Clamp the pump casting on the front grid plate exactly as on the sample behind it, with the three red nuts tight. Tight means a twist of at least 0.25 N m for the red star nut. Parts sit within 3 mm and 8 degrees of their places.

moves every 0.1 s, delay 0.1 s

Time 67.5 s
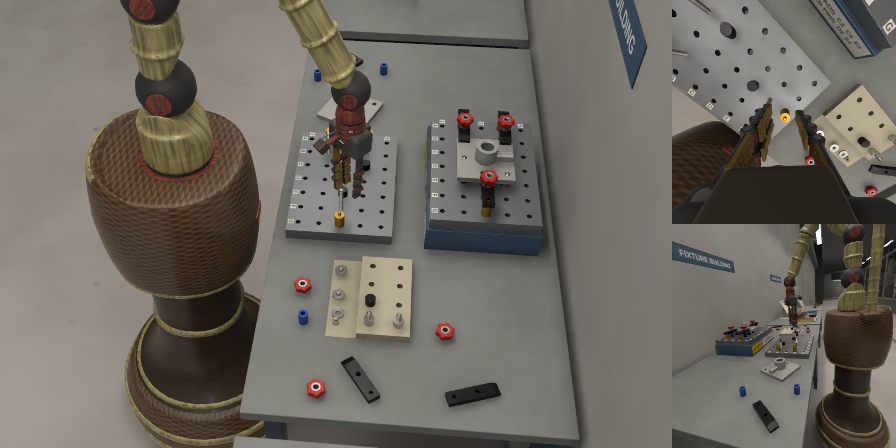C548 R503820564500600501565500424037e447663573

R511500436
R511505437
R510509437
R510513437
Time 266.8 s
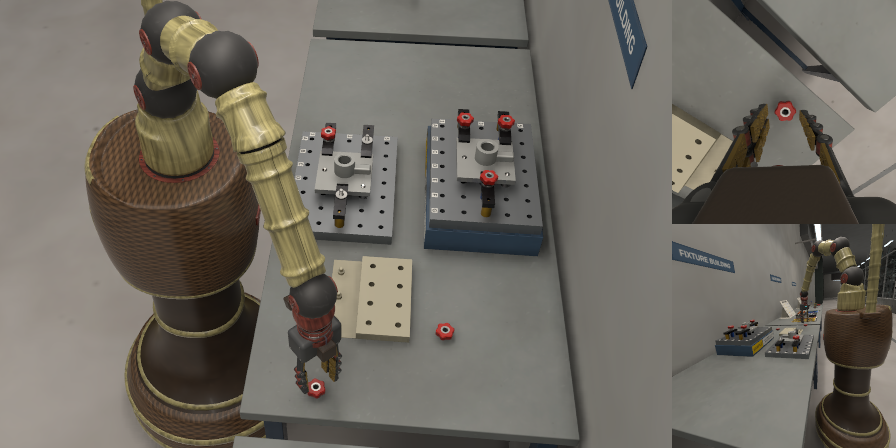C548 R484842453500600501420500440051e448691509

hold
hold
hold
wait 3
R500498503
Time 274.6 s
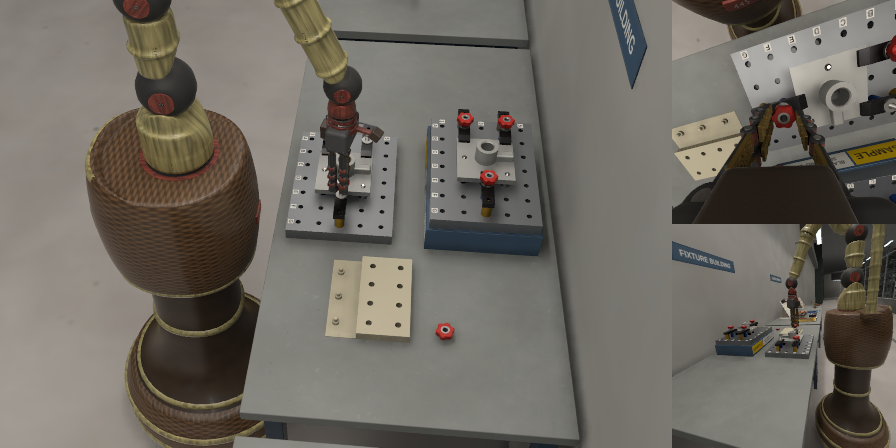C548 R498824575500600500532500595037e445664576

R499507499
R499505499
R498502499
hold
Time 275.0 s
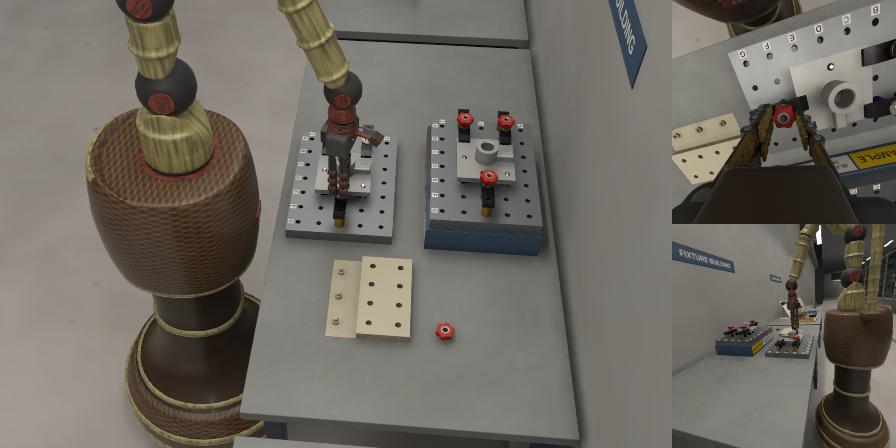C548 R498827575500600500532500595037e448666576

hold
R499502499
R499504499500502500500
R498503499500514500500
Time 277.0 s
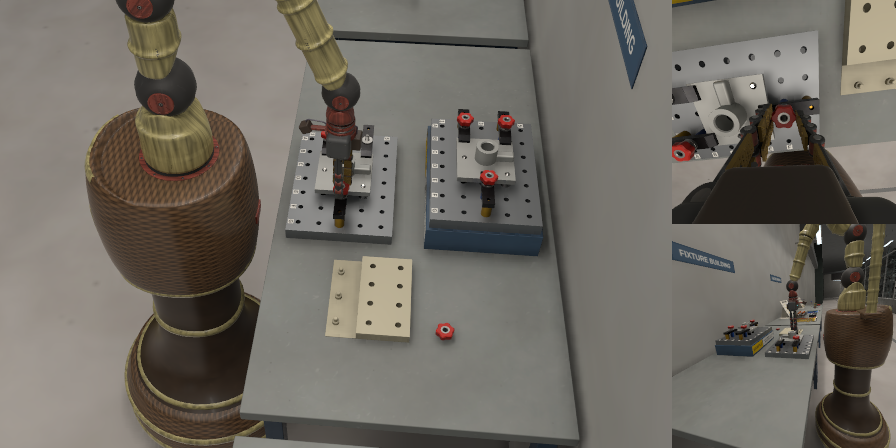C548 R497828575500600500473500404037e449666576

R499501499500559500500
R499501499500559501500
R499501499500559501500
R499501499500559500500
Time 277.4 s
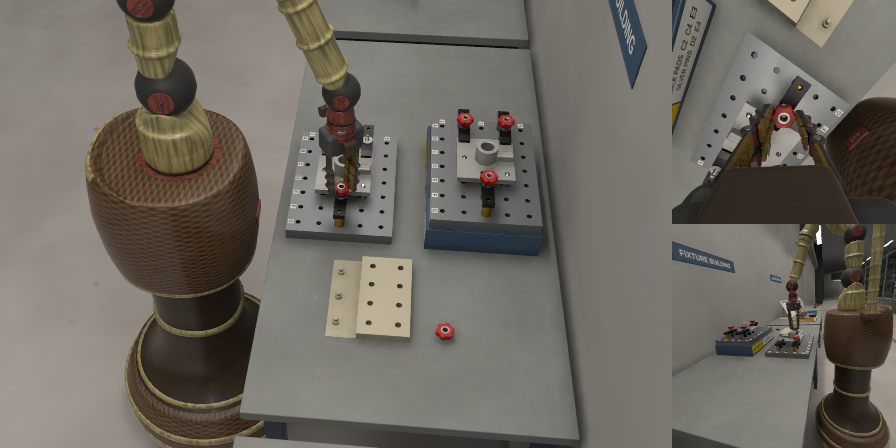C548 R498828576500600500409500459037e449666576

R499501499500559500500
R499501499500559501500
R499501499500559501500
R499501499500559501500
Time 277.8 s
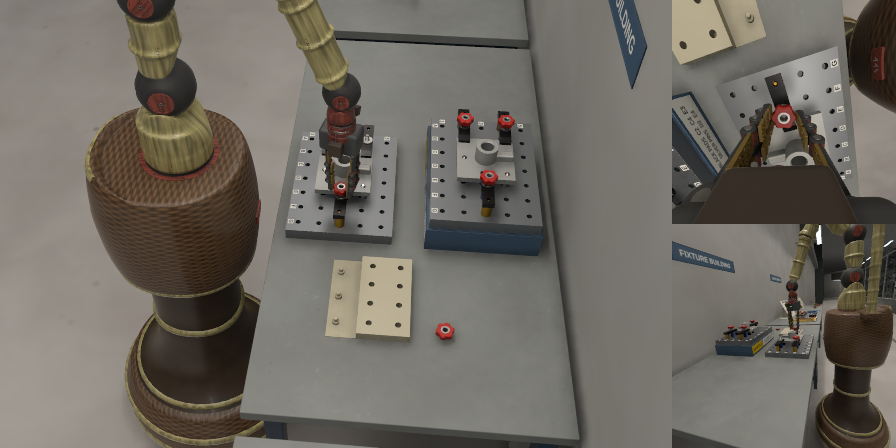C548 R498828576501600500410501543037e449666576

R499501499500558501500
R499501499500550501500
R498501499500538501510
R498501499500522501500
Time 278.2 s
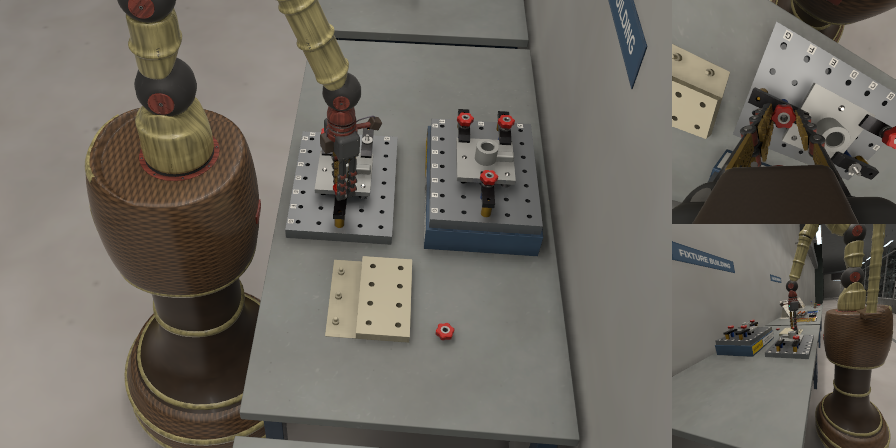C548 R498828575501600500465500594037e449666576

hold
hold
hold
hold
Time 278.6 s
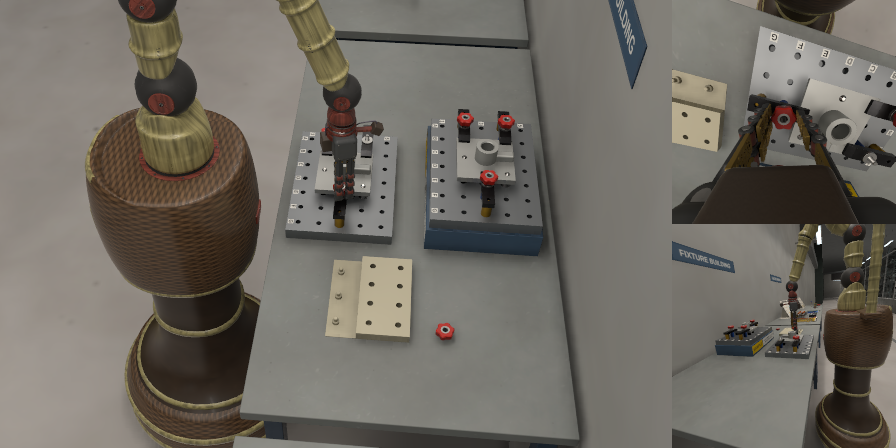C548 R498829575500600500478500597043e450666576

hold
hold
R499498499500486500500
R499498499500469500500
R499498499501455499500
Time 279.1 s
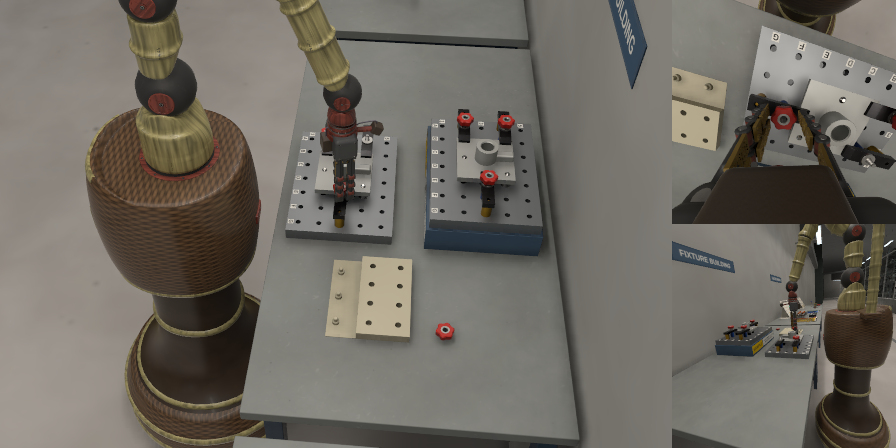C548 R498829575500600500470500595047e450667576

R499499499501446500500
R499499499500442500500
R500498499500442500500
R499498499501442500500
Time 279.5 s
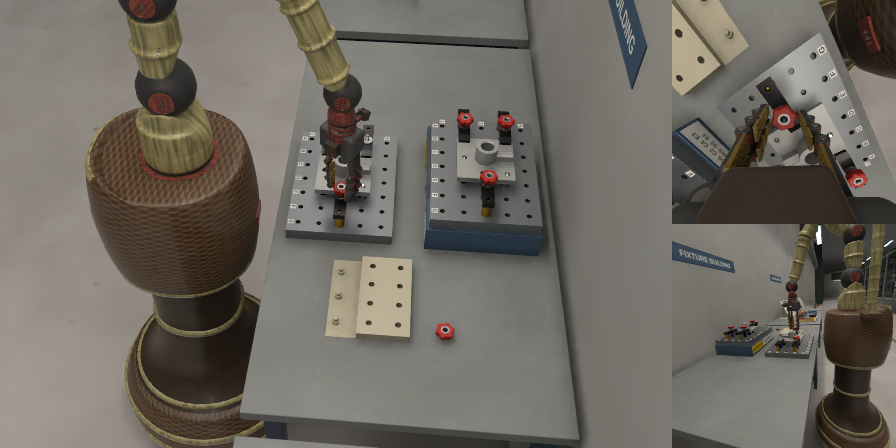C548 R498829575500600500413500549047e450667576

R499498499501441500500
R498499499501441500500
R499499499500441499500
R499499499500441499500
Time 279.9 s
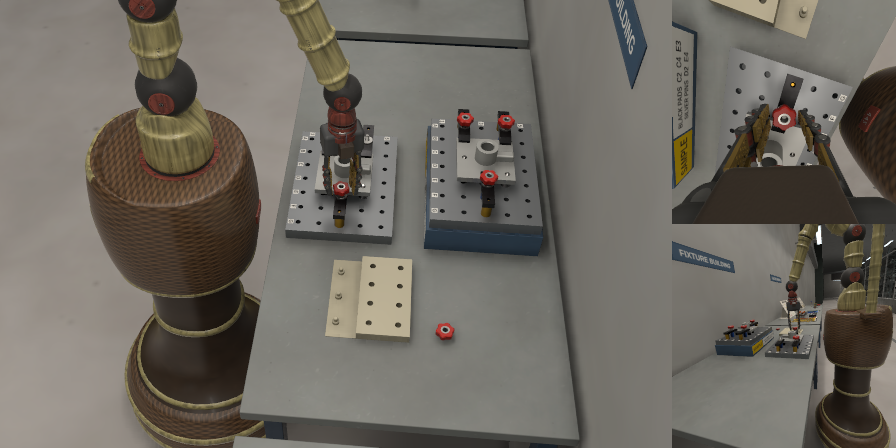C548 R498829575500600500407500464047e450667576

R499498499500441500500
R499498499500442500500
R499498499501442500500
R499499499501441500500
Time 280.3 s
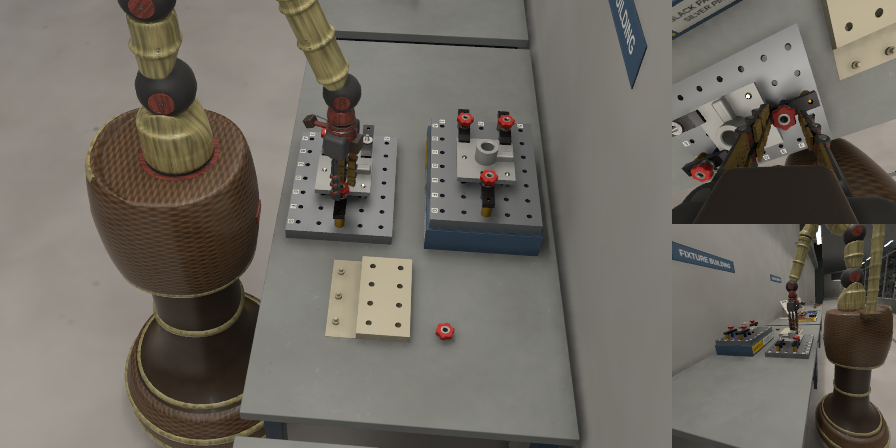C548 R498829575500600500468500405047e449666576

R499499499500441500500
R499499499500441500500
R499498499500441500500
R499498499501442500500
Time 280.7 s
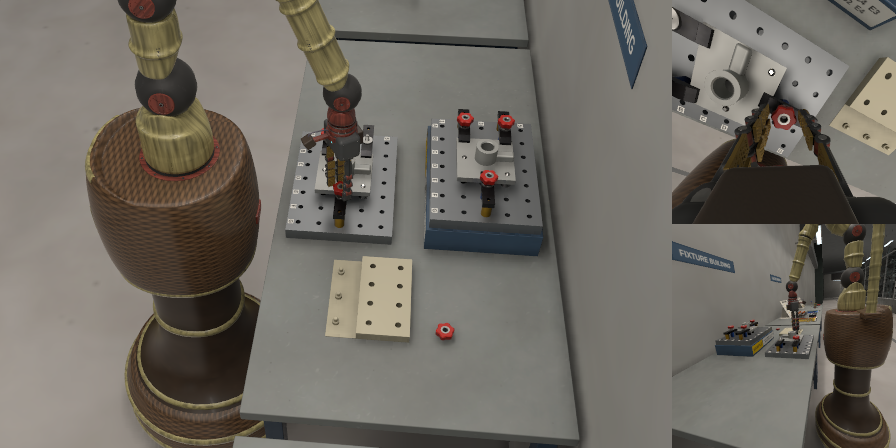C548 R498829575500600500552500415047e449667576

R499498499501442499500
R499499499500441499500
R499499499500441500500
R499498500500441500500
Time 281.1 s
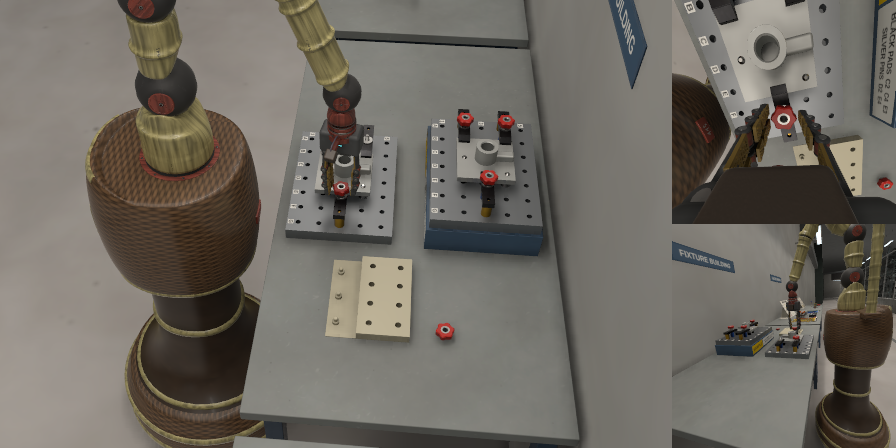C548 R498829575500600500599500485047e449666576

R499498499501442500500
R499499499501442500500
R499499499500443499500
R499498499500451499500
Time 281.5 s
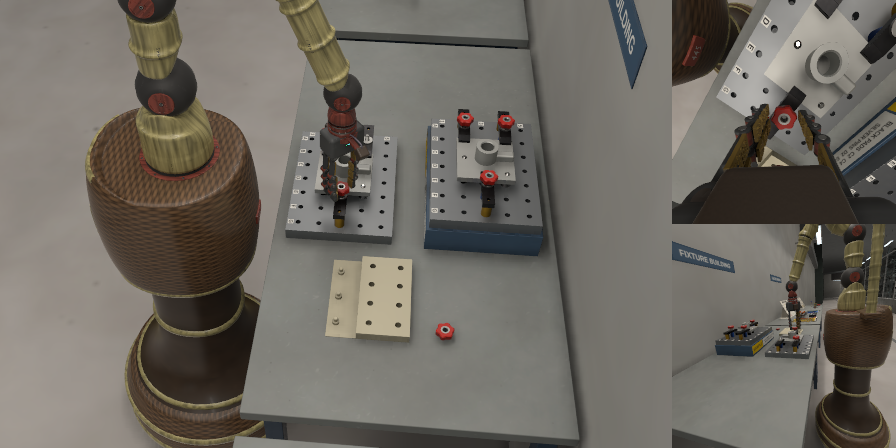C548 R498829575500600500575500566047e449667576

R498498499500462500479
R499499499500479500500
R499499500501493500500
hold
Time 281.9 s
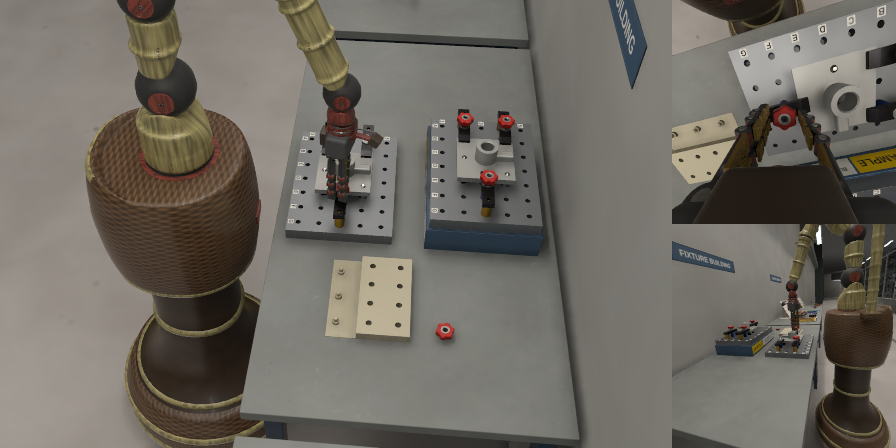C548 R498829575500600499528500596047e449667576

R499498499500500500500
hold
hold
hold
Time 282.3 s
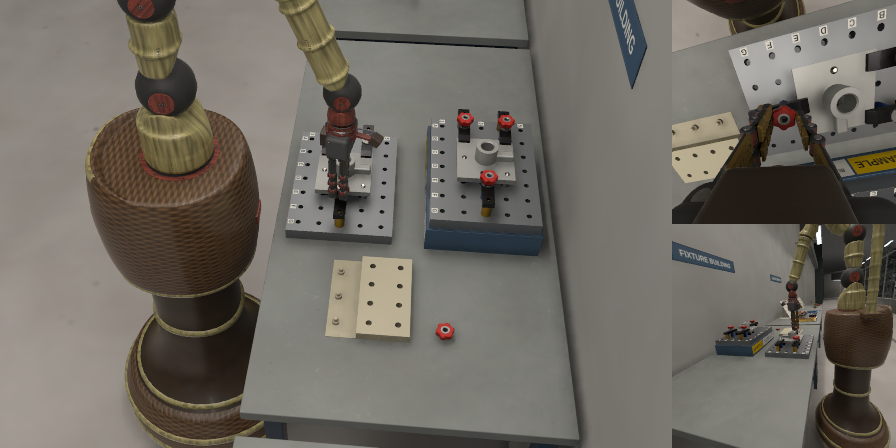C548 R498829575500600500527500596037e449667576

R499499499500502500500
R499499499500514500500
R499499499500529500500
R499499499500544500500
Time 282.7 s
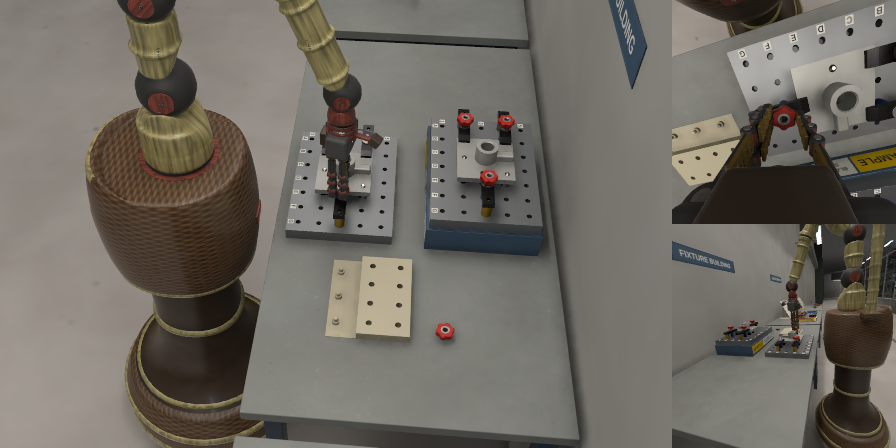C548 R498829575500600500535500594037e449667576

R499499499499554500500
R499499499499558500500
R499499499500559500500
R499499499500559501500
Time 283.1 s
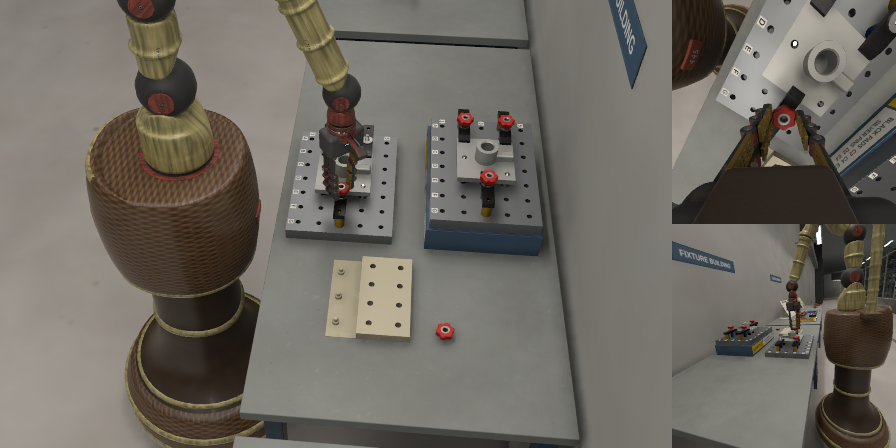C548 R498829575500600500589500545037e449666576

R499499499500559501500
R499499499500558501500
R499499499500558501500
R499499499500559501500
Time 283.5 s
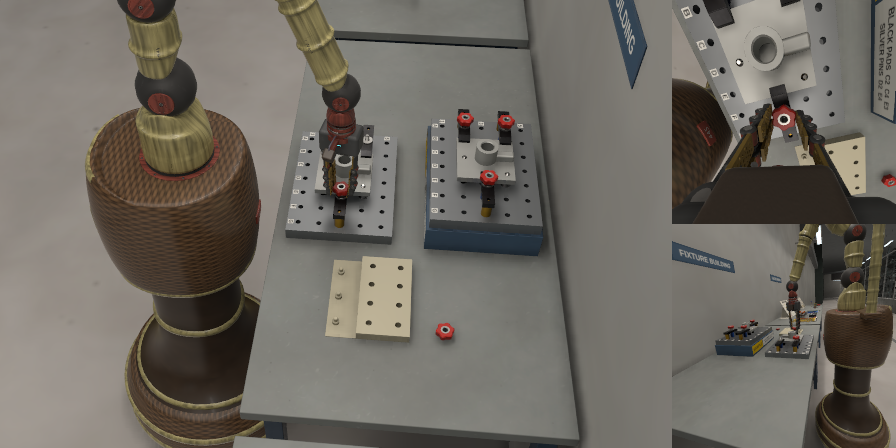C548 R498829575501600500592499460037e449666576

R499499499500559501500
R499499499500559501500
R499499499500559501500
R499499499500559501500
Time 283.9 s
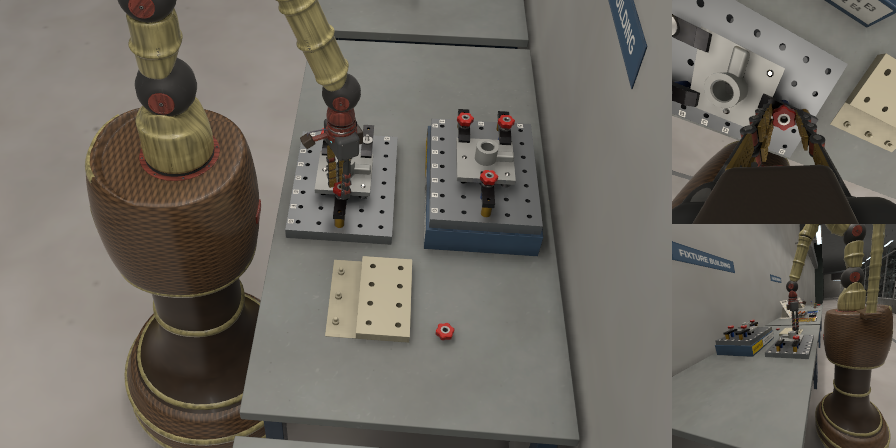C548 R498829575501600500529500404037e449666576

R499499499500559500500
R499499499500559500500
R499499499500559500500
R499499499500559500500
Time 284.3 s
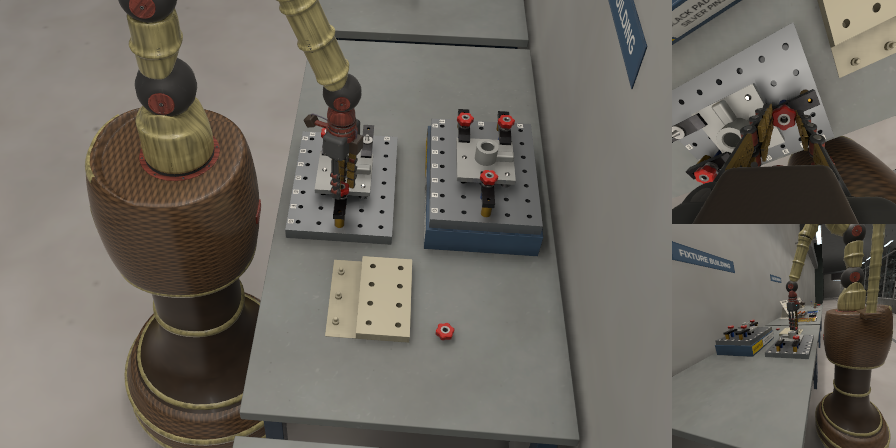C548 R498829575500600500444500417037e450666576

R499499499500559500500
R499499499500558500500
R499499499500558500500
R499499499499559500500
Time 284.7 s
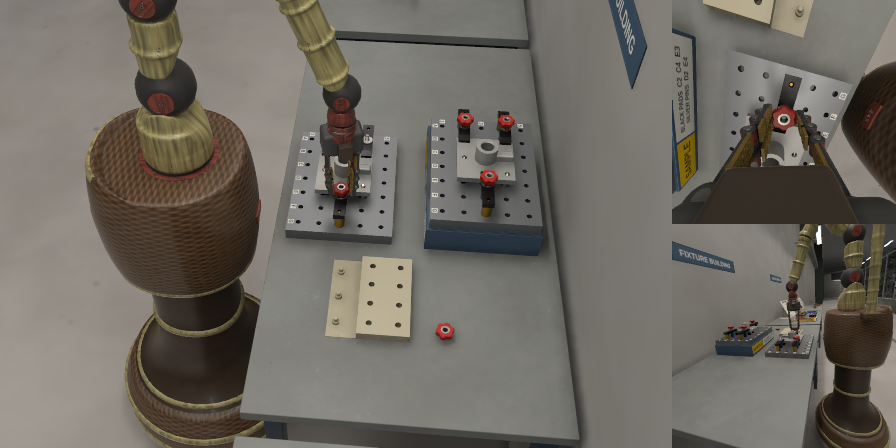C548 R498829575500600500401500489037e450666576

R499499499499559500500
R499499499500559500500
R499499499500557500500
R499499499500549500500
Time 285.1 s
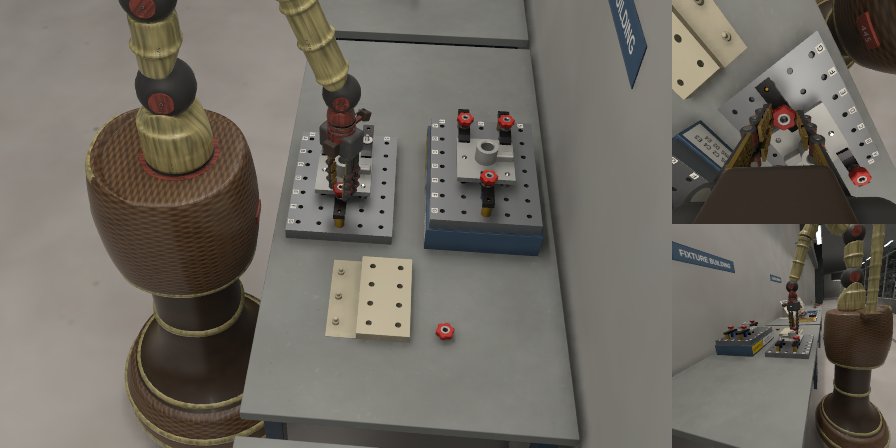C548 R498829575500600500428500570037e450666576

R499499499500538500510
R499499499500521500500
R499499499500507500500
hold
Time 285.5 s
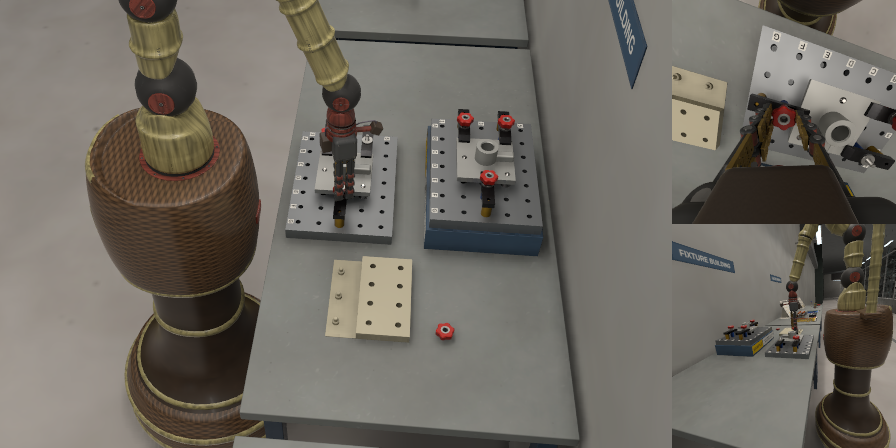C548 R498829575500600500476500597037e450666576

hold
hold
R499498499
hold
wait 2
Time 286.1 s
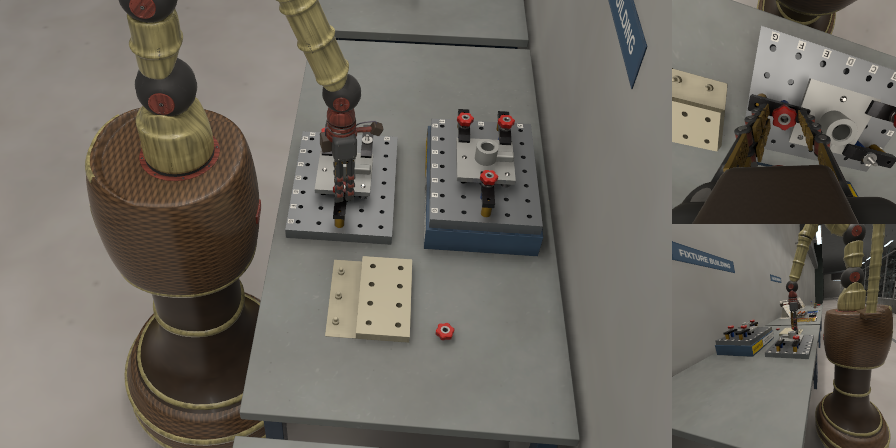C548 R498829575500600500477500597047e450666576

R499499499500486500500
R499499500500470500500
R499498500500455500500
R499498499501446500500
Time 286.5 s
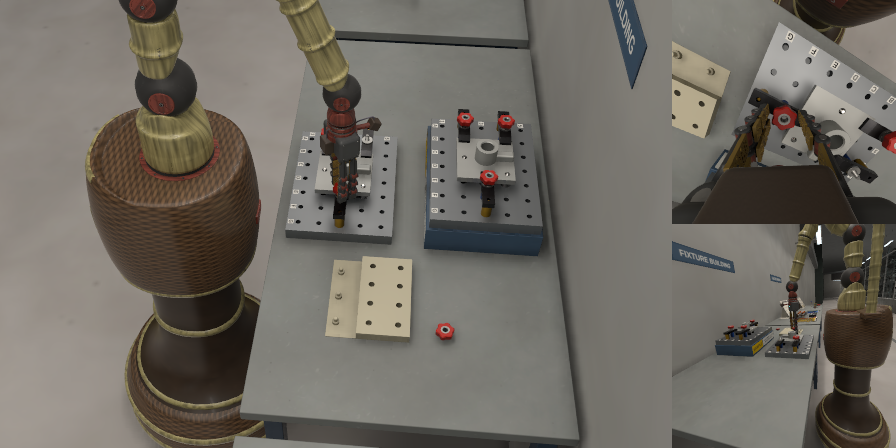C548 R498829575500600500449500586047e450666576

R499498499501442500500
R499499499500442500500
R499499499500441500500
R499499499501441500500
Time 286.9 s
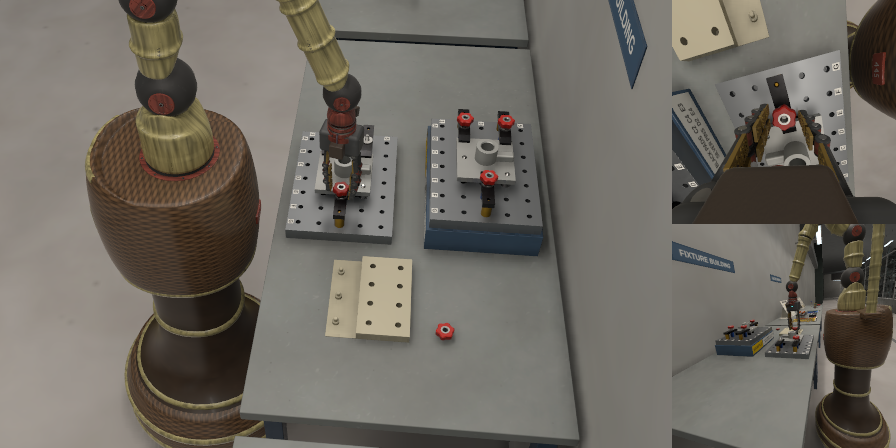C548 R498829575500600500402500518047e450666576

R499498499501442500500
R499498499500442500500
R499499499500441500500
R499499499501441500500
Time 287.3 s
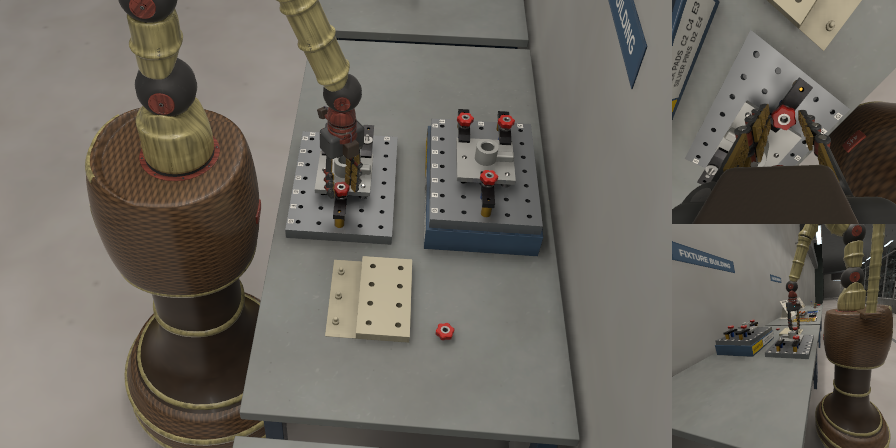C548 R498829575500600500423500436047e450666576

R499499499501442500500
R499498499500442499500
R499498499500441499500
R499498499500441500500
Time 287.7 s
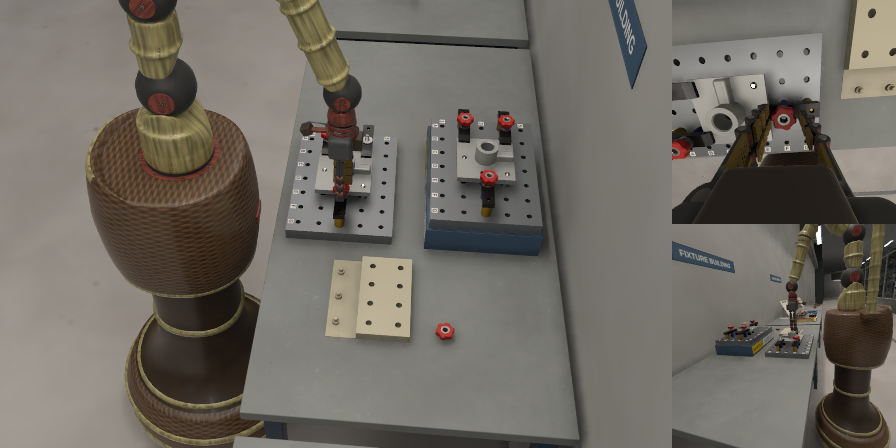C548 R498829575500600500500500400047e450667576

R499499499500441500500
R499499499501441500500
R499499499501442500500
R499498499500442500500
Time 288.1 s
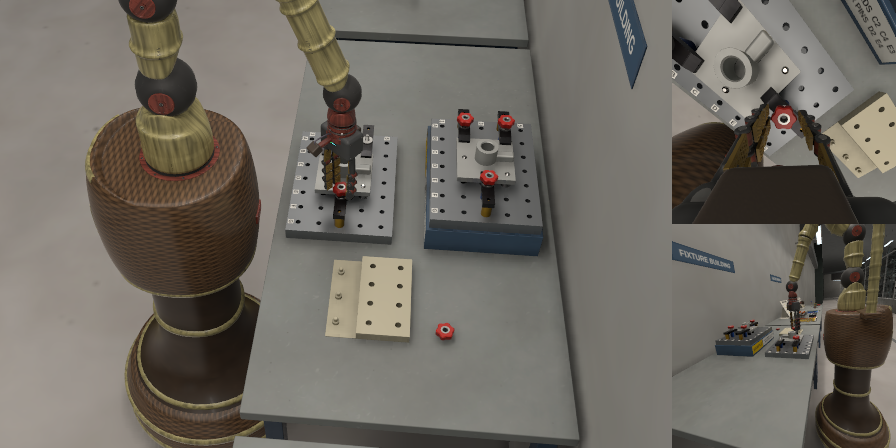C548 R498829575500600500577500436047e450667576

R499498499500441499500
R499498500501441499500
R499499500500442500500
R499499499500442500500
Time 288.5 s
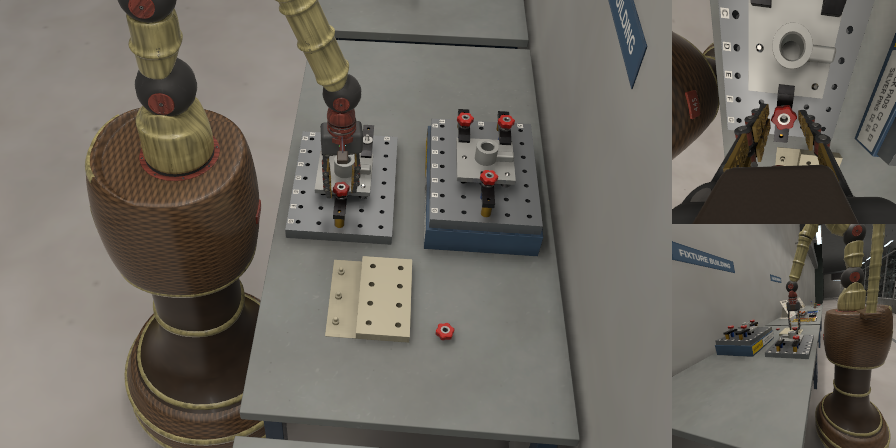C548 R498829575500600500598500518047e450667576

R499499499500441500500
R499498499501443500500
R499498499501451500500
R499498499500462499479
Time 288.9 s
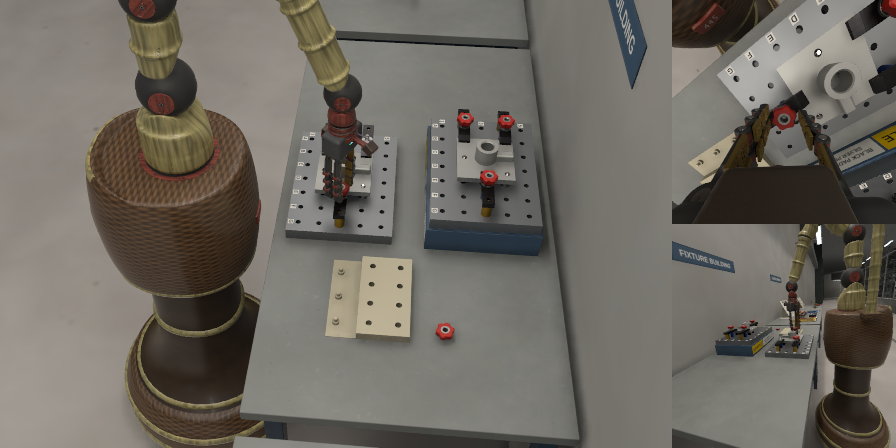C548 R498829575500600500552500585047e450667576

R499499499500479499500
R498499500500493500500
hold
hold
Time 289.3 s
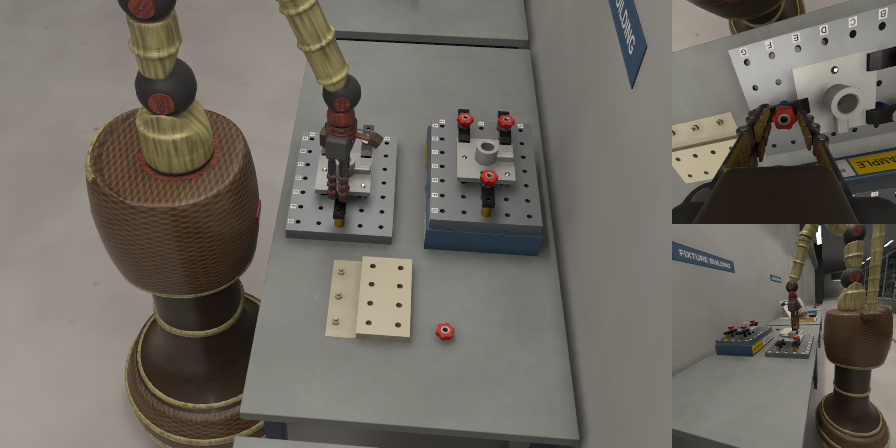C548 R498829575500600500527500596041e450667576

hold
hold
hold
R499498499500502500500
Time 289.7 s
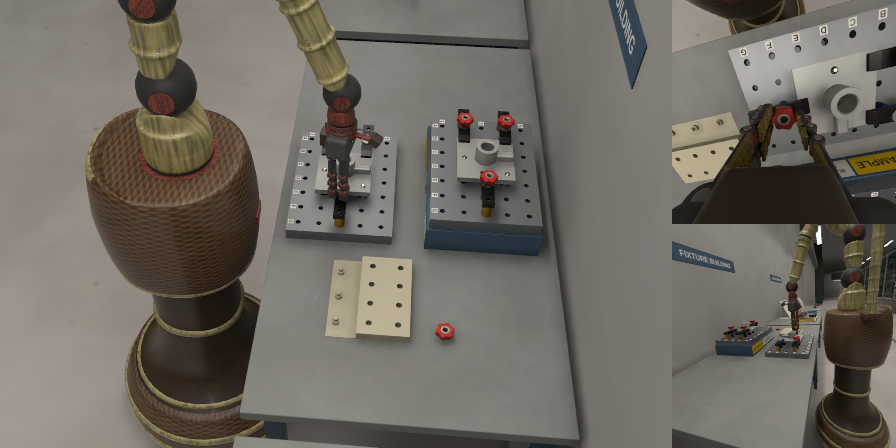C548 R498829575500600500527500596037e450667576

R499498499500515500500
R499498499500530500500
R499499499500544500500
R499499499500553500500
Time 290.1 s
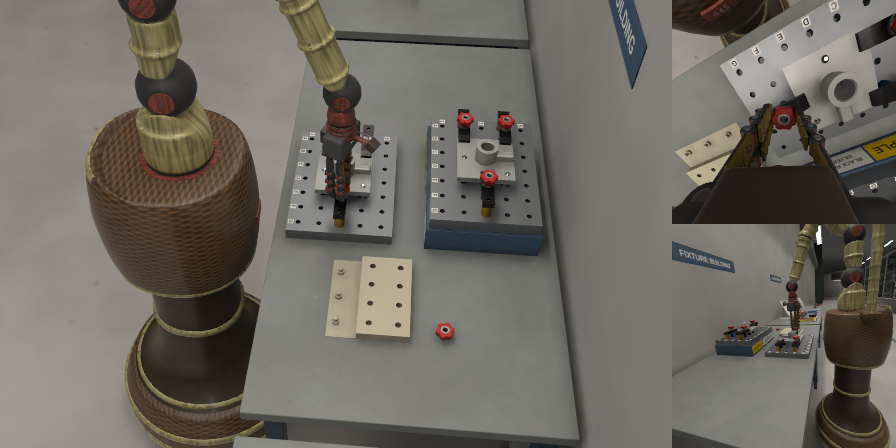C548 R498829575500600500555500584037e450667576

R499499498500557500500
R499499498500559500500
R499499498500559500500
R499499498500559500500
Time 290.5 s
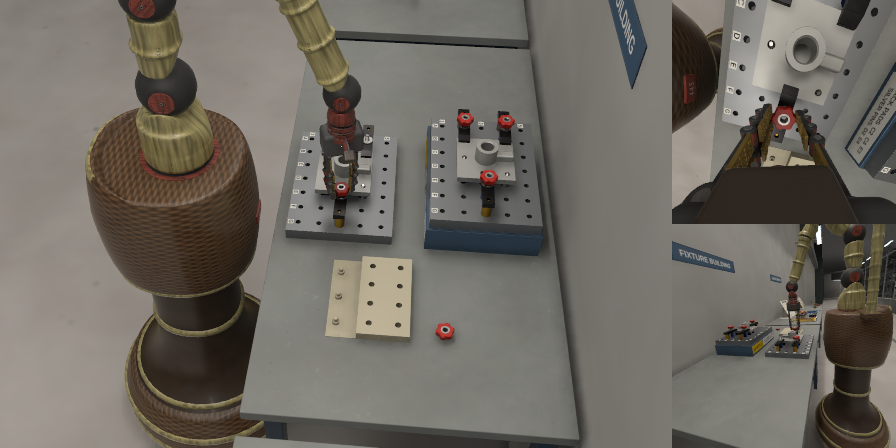C548 R498829575500600500599500513037e450667576

R499499498499559500500
R499499499499559501500
R499499499500558501500
R499499499500558500500
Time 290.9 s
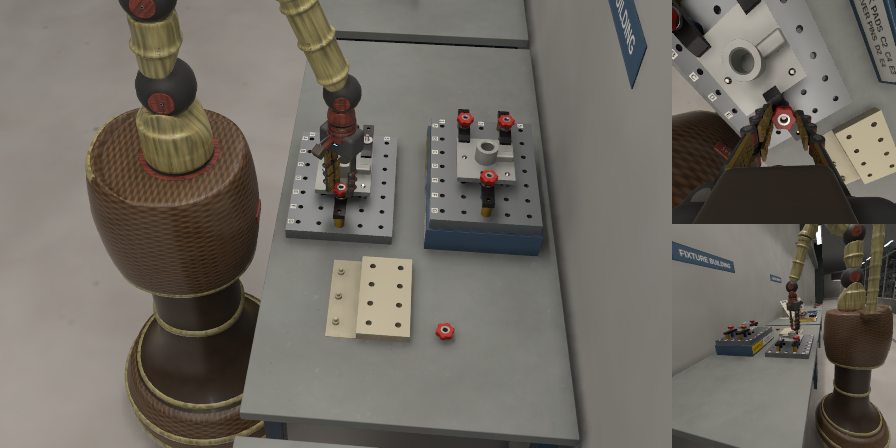C548 R498829575500600500574500432037e450667576

R499499499500559500500
R498498499500559500500
R498498499500559500500
R498498499500559500500
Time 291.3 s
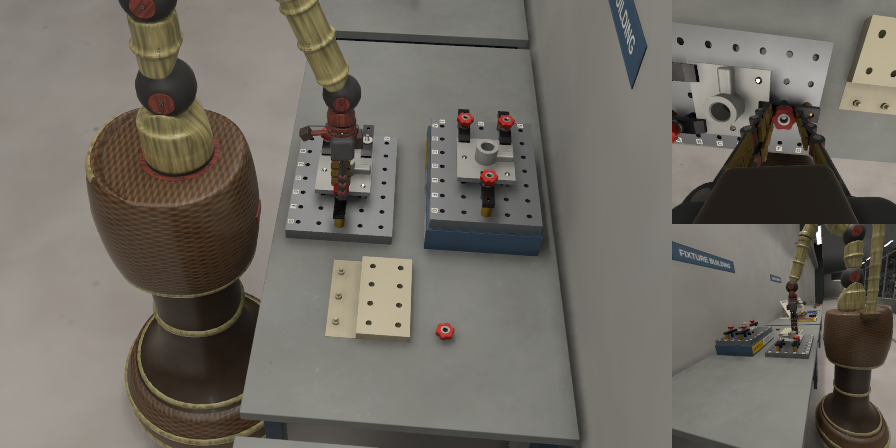C548 R498829575500600500496500400037e450667576

R499498499500559500500
R499498499500559501500
R499498499500558501500
R499498499500558500500
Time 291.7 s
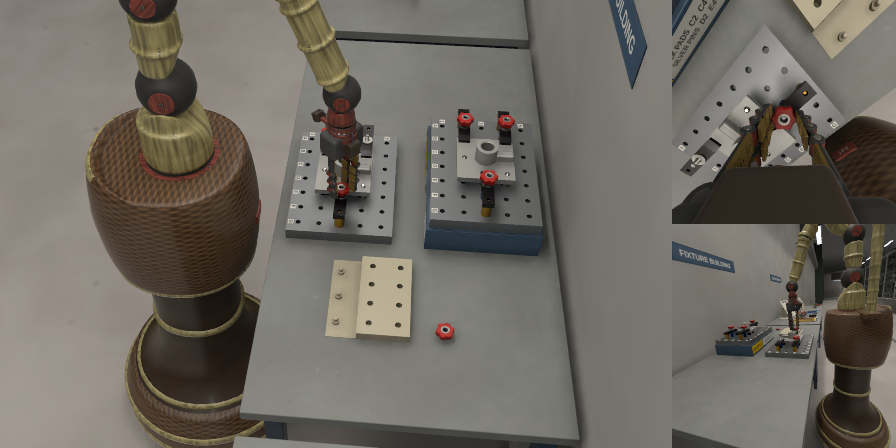C548 R498829575500600500420500440037e450667576

R499498499499559500500
R499498499499559501500
R499498499500559501500
R499499499500559501500
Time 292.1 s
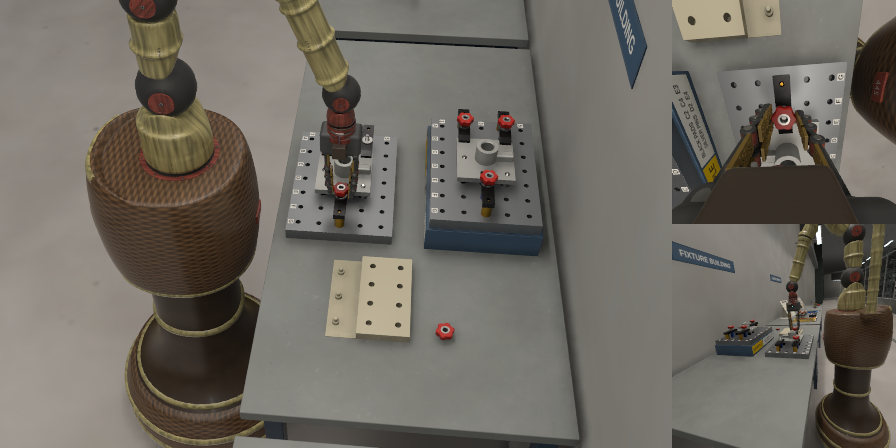C548 R498829575501600500402501522037e450667576

R499499499500559501500
R499499499500557501500
R499499499500549501500
R499499499500538501510
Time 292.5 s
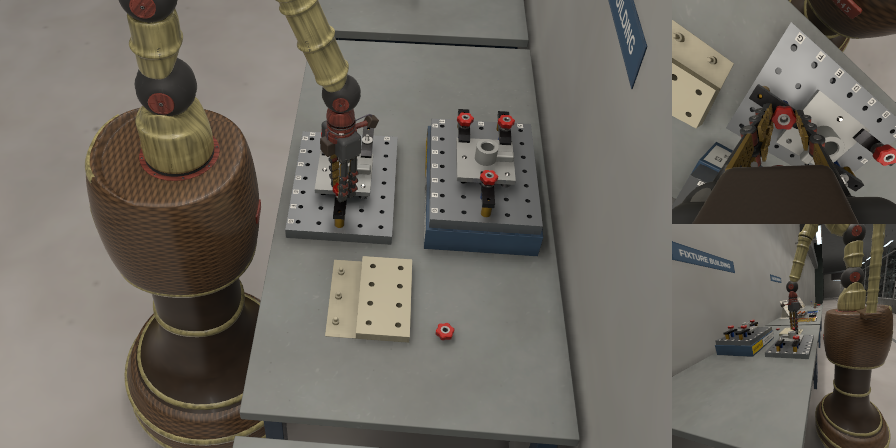C548 R498829575500600500452500588037e450667576

R499498499500522500500
hold
hold
hold
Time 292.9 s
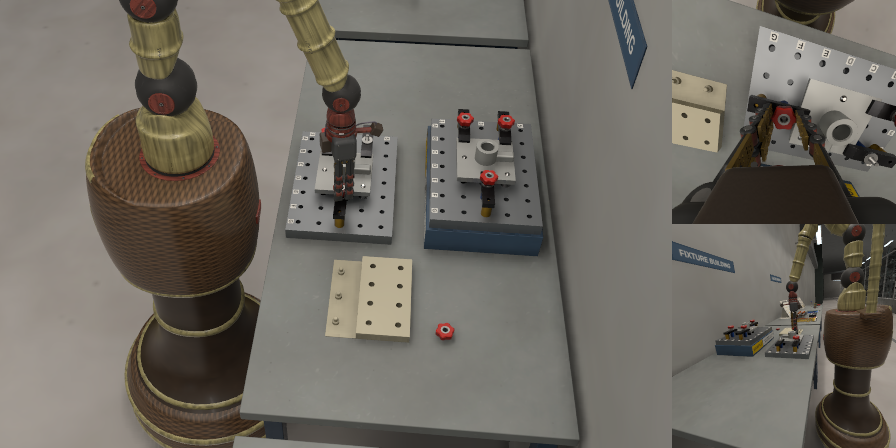C548 R498829575500600500478500598039e450667576

R499499499
hold
hold
hold
R499499499500485500500
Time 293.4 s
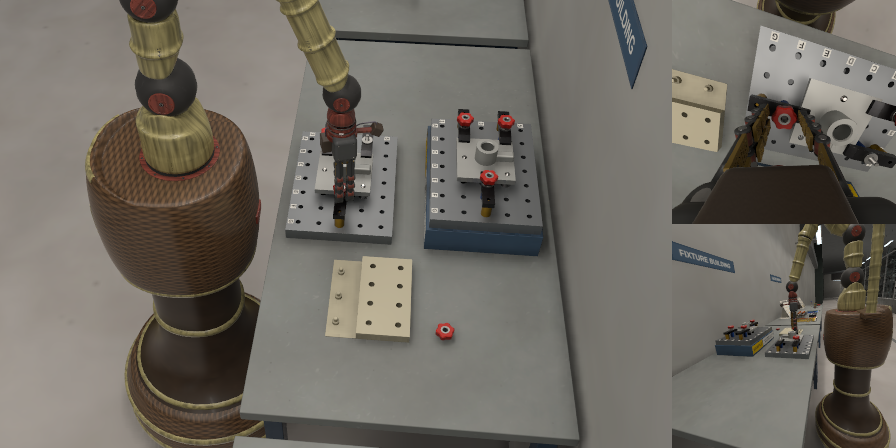C548 R498829575500600500478500597047e450667576

R499498499500469500500
R499498499501456500500
R499498499501447500500
R499499499500442500500
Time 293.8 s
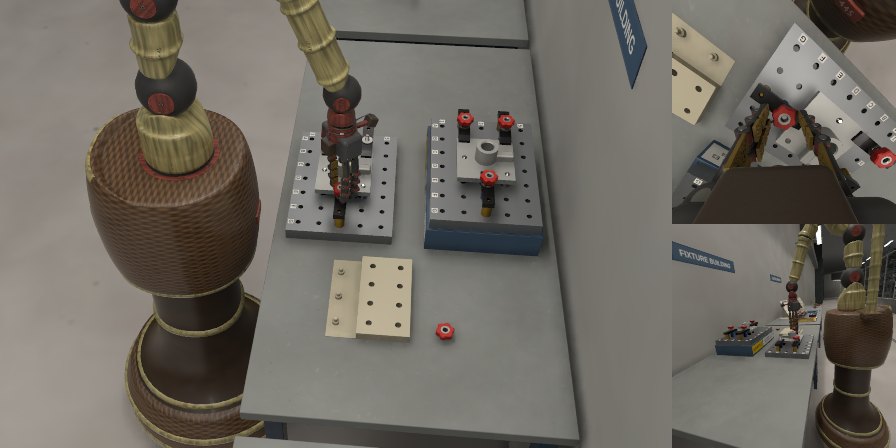C548 R498829575500600500433500575047e450667576

R499499499500441500500
R499499500500441500500
R499498499501441500500
R498498499501441500500
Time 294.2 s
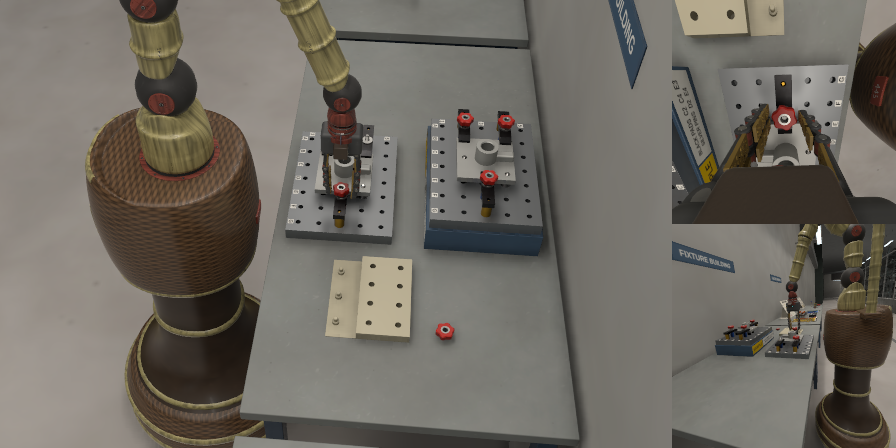C548 R498830575500600500400500496047e450667576

R499499499501442500500
R499499499500442500500
R499499499500441500500
R499498499500441500500
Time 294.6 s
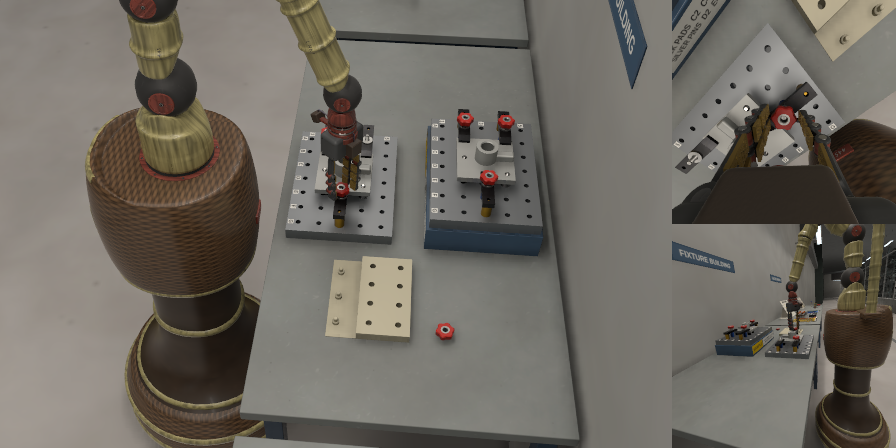C548 R498829575500600500439500421047e450667576

R499498499501441500500
R499498499501441500500
R499499499501441499500
R499499499500442499500
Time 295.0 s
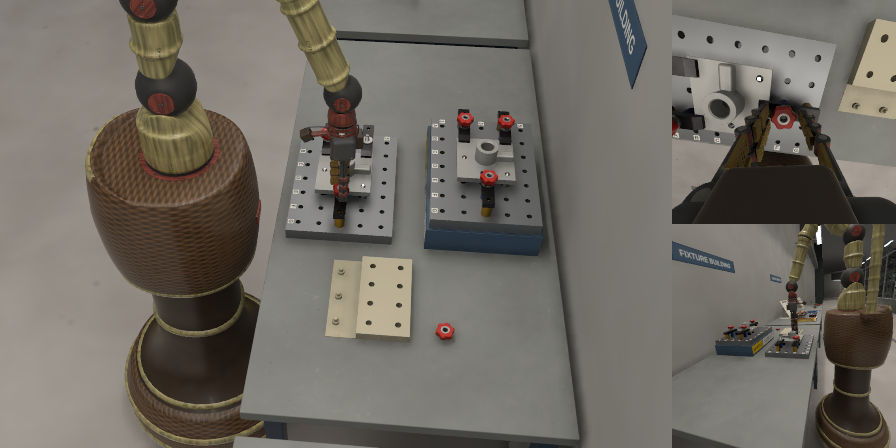C548 R498829575500600500522500402047e450667576

R499499499500442500500
R499498500500441500500
R499498499500441500500
R499499499501441500500
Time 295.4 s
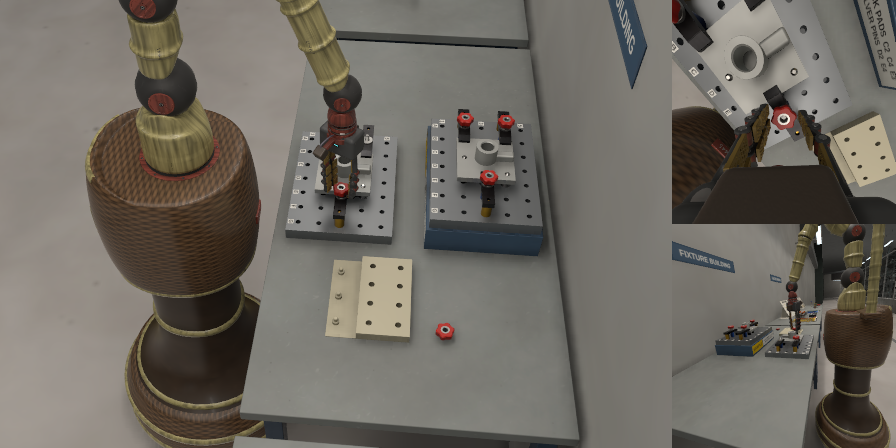C548 R498829575500600500589500454047e450667576

R499499499501441500500
R499499499500442499500
R499498499500442499500
R499498500501441500500
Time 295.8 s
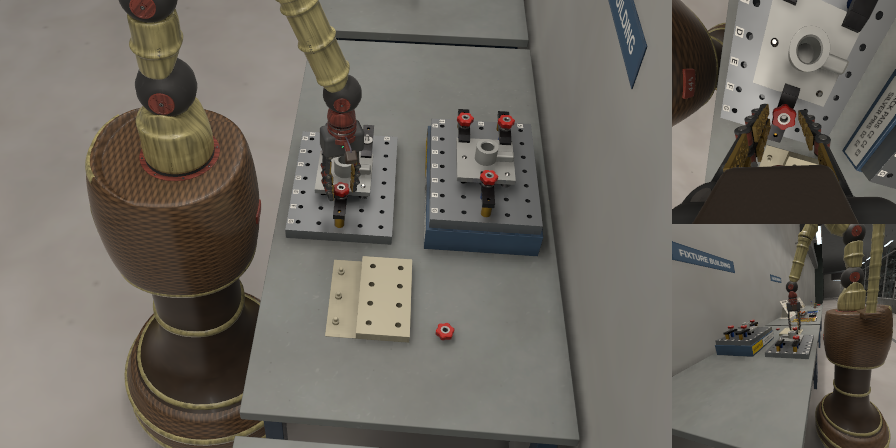C548 R498830575500600500592500539047e450667576

R499498500501443500500
R499499499500451500500
R499499499500462500479
R499498499500479500500
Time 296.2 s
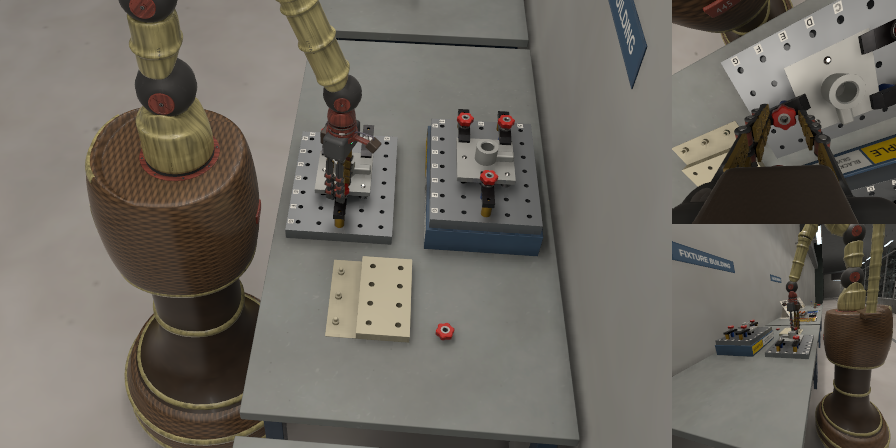C548 R498830575500600500538500592047e450667576

R499498499500493499500
hold
hold
hold
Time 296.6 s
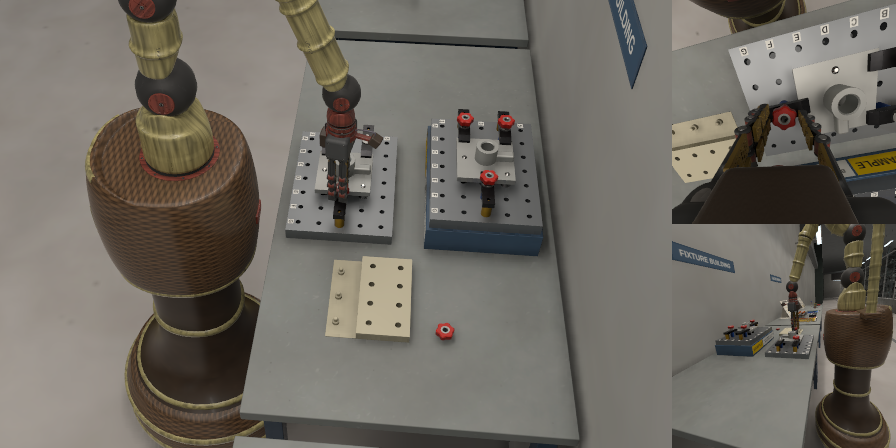C548 R498829575500600500527500596047e450667576

hold
hold
hold
hold
